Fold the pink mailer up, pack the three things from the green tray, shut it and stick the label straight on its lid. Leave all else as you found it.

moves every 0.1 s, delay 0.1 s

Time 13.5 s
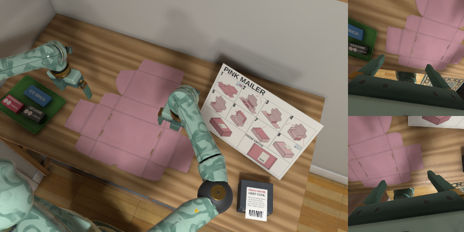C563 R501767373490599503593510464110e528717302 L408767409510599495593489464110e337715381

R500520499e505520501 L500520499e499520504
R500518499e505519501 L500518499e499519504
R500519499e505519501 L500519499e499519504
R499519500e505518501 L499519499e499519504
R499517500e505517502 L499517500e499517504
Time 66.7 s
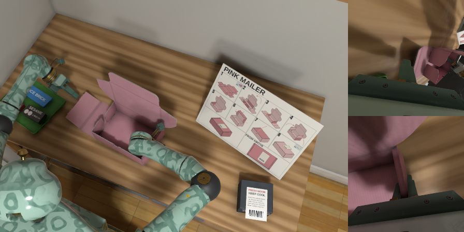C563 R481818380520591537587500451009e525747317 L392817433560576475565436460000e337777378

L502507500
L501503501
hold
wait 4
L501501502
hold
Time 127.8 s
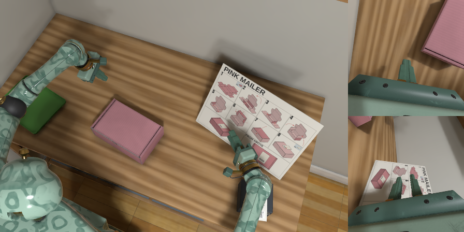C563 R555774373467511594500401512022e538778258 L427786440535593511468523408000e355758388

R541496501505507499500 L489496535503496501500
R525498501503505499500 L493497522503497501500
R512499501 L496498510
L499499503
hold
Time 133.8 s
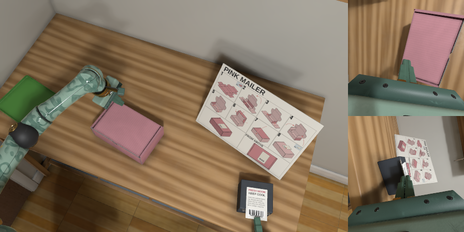C563 R574801303497505600501400505000e510788219 L448784408535593509451526417000e374752359

Re506492489
Re507491490 L499500500
R499499500e507490491
Re507490492
Re506491493
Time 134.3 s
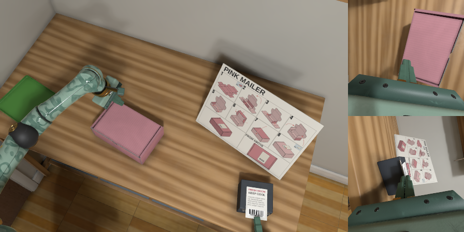C563 R574801304497505600501400505000e513784214 L447785408535593509451526417000e374752359

R499497498
R500494498
R499489498
R499481497e499499491
R497476496e498501488
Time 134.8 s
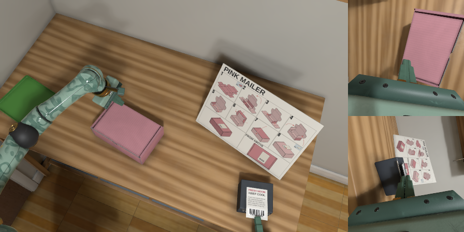C563 R574798303497505600501400505000e515781210 L448785408535593509451526417000e374752359

R493474499e498502486
R481479506500501500500e492509482
R466485513500503500500e485518480
R453491518501504500500e480523481
R447495522501504500500e483518482
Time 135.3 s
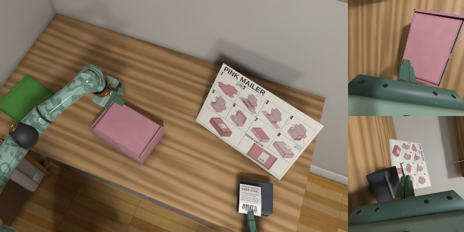C563 R564787306500506600501400506000e512785202 L448784408535593509451526417000e374752359

R444497524501504500500
R445497524500504500500
R459497517500503500500
R477497509
R487499505e508487497
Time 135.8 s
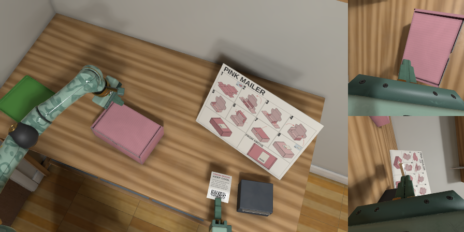C563 R538786316508505600502400505000e509787193 L447784408535593509451526417000e374752359

R486498507500500499500e514479499
R484497508e522464501
R487499504501501500500e522458501
R491500501
R490500502500501500500
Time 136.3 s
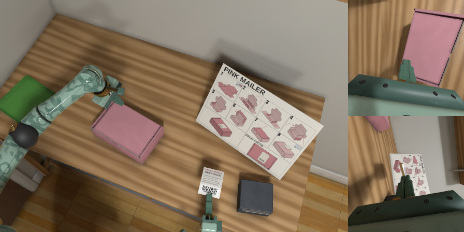C563 R531786320509504600501400504000e518772193 L447785408535593509451526417000e374752359

R487500504499501500500
R474498511499502500500
R456497519500504500500
R448498525500505500500e509488540
R447500529499504500500e508486552
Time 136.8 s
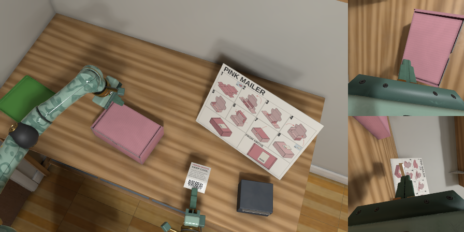C563 R516785326513504599502400504000e522765200 L448785408534593509451526417000e374752359

R450500534499504500500e504480566
R454502537499505500500e497473577
R455501540500505500500e487469584
R455502541500505500500e475473583
R455502542499505500500e465478577
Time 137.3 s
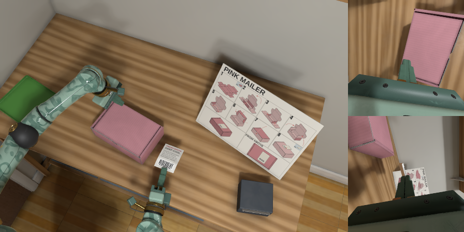C563 R489786345521505598502400504000e521753237 L447785408534593509451526417000e374752359

R455501541499505500500e458484568
R455501540500505500500e453491559
R455502541500505500500e449496552
R456502540500504501500e447500544
R457502538499504501500e447504535
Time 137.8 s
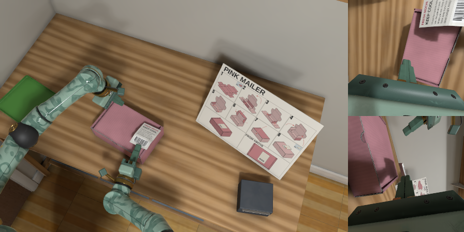C563 R464787368530504595501400504000e497746272 L447785408534593509451526417000e374752359

R465501530499503501500e456506525
R476501520500502501500e470506515
R488501510500501501500
hold
hold
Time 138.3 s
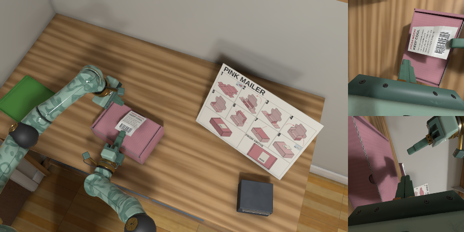C563 R451787379534505594502400504000e477748284 L448785408534593509451526417000e374752359

hold
R500500500
hold
R500501499 L502500498
R499506498500502500500 L507504493
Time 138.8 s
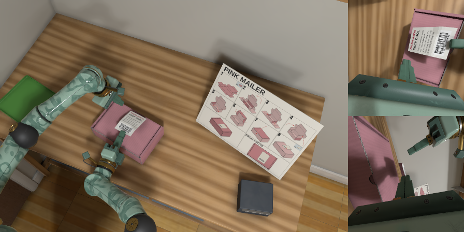C563 R451787379534505594502400504000e477748284 L448785408535593509451526417000e374752359

R499511497499503500500 L514510488
R499515497498502501500 L525519480500501500500
R500516497497502503500 L530523476500502499500
R500514498495502504500e497503500 L524523480
R499509499494501504500e499497500 L514518487
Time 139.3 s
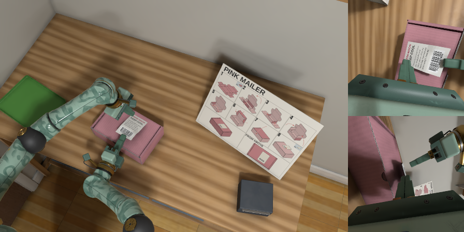C563 R451795378537510592506400508000e475752284 L459793400535593508450526417000e380757357

R499505499495500503500e501496500 L506512493
R500502499497500502500 L501508498
R500500500 L500508500
L500510500
L500510499
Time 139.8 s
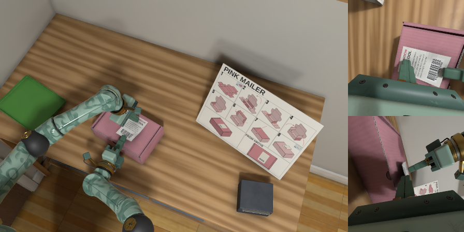C563 R451797378537517591509401514000e475751284 L462800397535593508450526417000e382760355

L499507499
L499505499
hold
hold
hold
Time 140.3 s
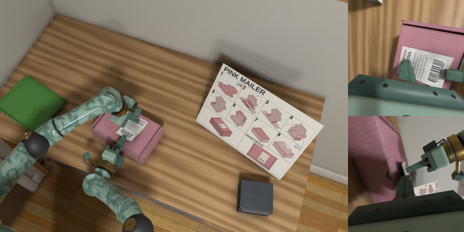C563 R451797378537517591509401514000e475751284 L462802397536593509450527418000e381761355

hold
R500499500500500500510
R500499500500500500509
hold
hold
R500499499500500500505
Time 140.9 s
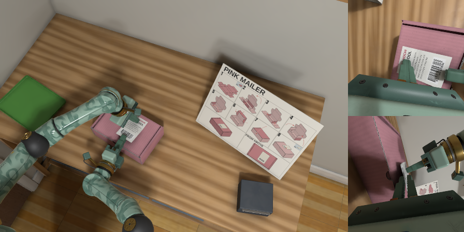C563 R451797378537517591509401514008e475751284 L462802397536593509450527418000e381761355

R499498496
R497497492
R493496485e501488501
R491499481
R487509478500499500500
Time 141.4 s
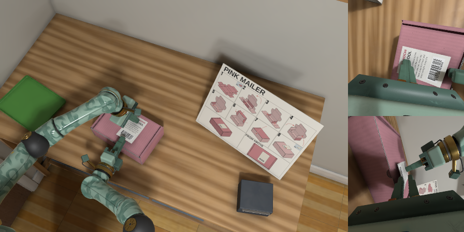C563 R449796375537517591509401514013e475748284 L462802397536593509450527418000e381762355

R486520479500499500487
R490524491
R496522502e496524498
R500513506 L499504499
R502505504500499500500 L498503496
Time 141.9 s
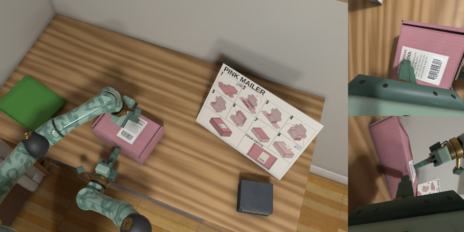C563 R444805368536517592509401514000e473754284 L462802397536593509450527418000e381762355

L494503491
L492504487
L490505485
L490505485
L490505484
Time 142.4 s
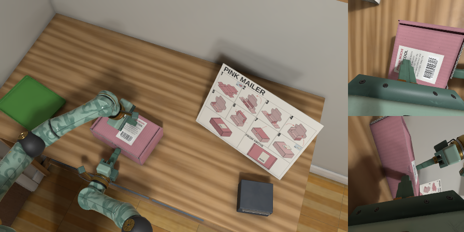C563 R445806369535517592509401514000e473755284 L459801393536593510451528418000e376764356

L490505484
L490505484
L490504485
L490504485
L490504485
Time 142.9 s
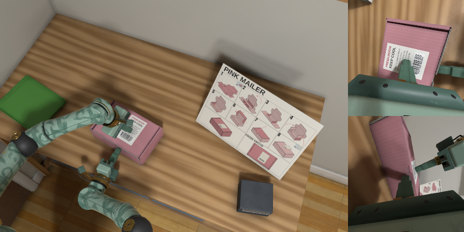C563 R445806369535517592509401514000e473755284 L455802386536593510451528418000e368767357

L490504485
L490504484
L490504485
L491504486
L494504491
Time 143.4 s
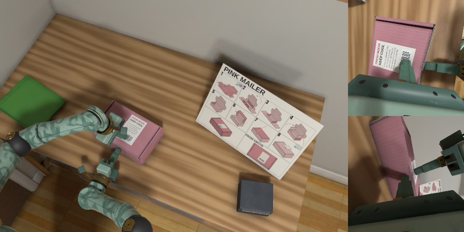C563 R445806369535517592509401514000e474755284 L450802379536593510451528418000e362769358

hold
hold
hold
R498496495 L498493499
R495490488e500485502 L495482500499500501540
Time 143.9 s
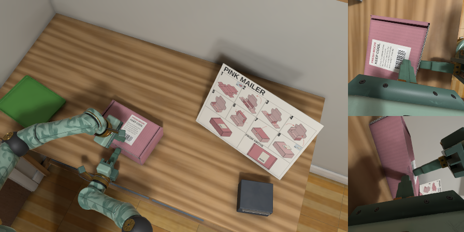C563 R445806369535517592509401514000e473755284 L449802377536593509450527418000e361769358

R490476479e499469504 L487464505500500501540
R488465473500501500540e498457504 L478452508500501500540
R489459474500501500540e496450502 L471448512500501500526
R491457478500500500540e495451499 L469450514
R493466484500500500526e494464498 L475463511
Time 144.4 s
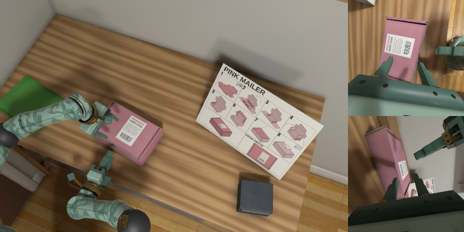C563 R440790357535517592509401514054e473738285 L439780381536593509450527418066e355758361

R496478490e495477498 L484477506
R498489496e497489499 L493489503
L498496501
hold
hold
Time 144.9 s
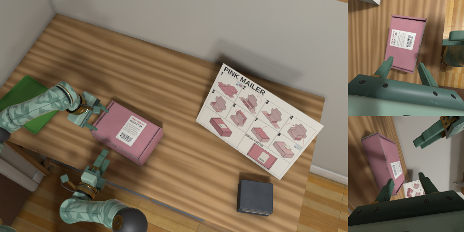C563 R439782353535517592509402515066e472726284 L433772384536593508450527418066e350752363

hold
hold
hold
hold
hold
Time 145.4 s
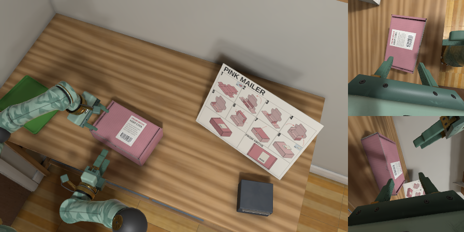C563 R439782353535517592509401515066e472726284 L433772384535593508450527418066e350752363

hold
hold
hold
hold
hold
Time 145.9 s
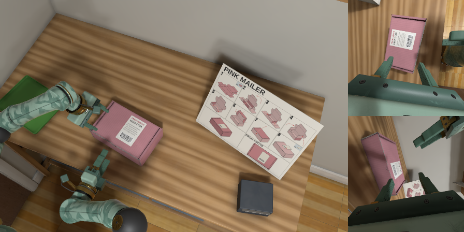C563 R439782353535517592509401515066e472726284 L433772384535593508450527418066e350752363

done
